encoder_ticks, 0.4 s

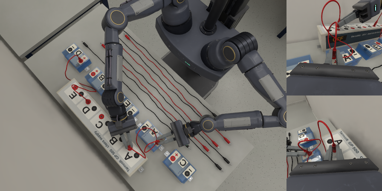R joints -1 78 48 54 -38 31 -38, 679 167 141, 34 73 -59, 91 -42 0, 11. L joints 76 75 68 115 9 -16 -106, 562 246 87, 86 -39 -32, -42 -91 0, 11. Torso joints 511. Base. Camera 690 268 1131, -20 -21 -96, -73 68 0
2038,2937,2593,2662,1620,2402,1617,11,2915,2903,2818,3355,2147,1867,837,11,511,0,0,2048

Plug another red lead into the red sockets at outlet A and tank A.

2039,2955,2592,2652,1620,2401,1605,0,2916,2923,2809,3344,2133,1870,833,0,511,0,0,2048
